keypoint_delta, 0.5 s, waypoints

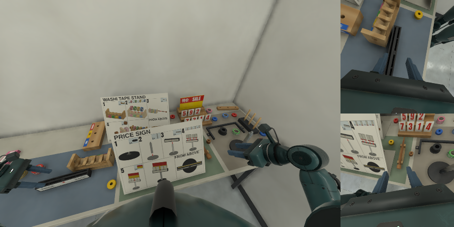R 279 434 273, -41 72 56, 81 0 58, 49. L -556 542 197, 56 81 17, 30 -1 -95, 50. Base. Camera 1445, 0 65 76, 100 0 0

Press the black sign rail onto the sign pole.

R500500500 L517514520498502502498500502 B500500500
